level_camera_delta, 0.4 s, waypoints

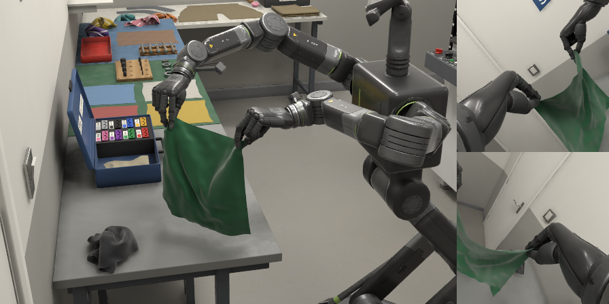R -164 640 1495, -16 91 -38, -37 -41 -83, 0, tips 16 43 124, 24 52 126, 5 44 124, -10 43 56, -22 42 51. L 24 643 1375, -64 74 -19, 71 67 21, 0, tips 15 -40 125, 24 -47 125, 8 -50 127, -10 -43 56, -22 -42 51. Base. Camera 1808, 0 44 90, 100 1 0

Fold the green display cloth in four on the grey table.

R501501504500498500500t501520491i496486494m500494496r500500500l500500500 L504500513501497497501t502480492i496508497m497512493r499501500l500500500 B500500500
